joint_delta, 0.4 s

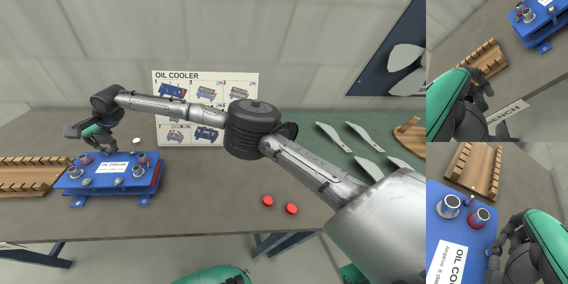R joints 91 -8 -86 55 82 -54 0, 545 225 936, 0 0 -100, 47 88 0, 8, tips 18 30 107, 18 62 108, 7 45 63, -10 42 57, -22 42 52. L joints 57 139 -69 130 129 -31 -31, 300 467 978, 1 -1 -100, -99 17 -1, 28, tips 16 -17 107, 16 -76 107, 7 -44 74, -10 -40 66, -22 -39 60. Torso joints 240. Base. Head -15 36. Camera 141 -23 1297, 70 -21 -68, -26 -97 3

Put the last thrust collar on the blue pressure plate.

R496500498500497504500492t500502499i501496498m500500499r500500500l501500499 L500500500500500500500501t500499500i500500500m500500500r500499500l500500500 B500500500
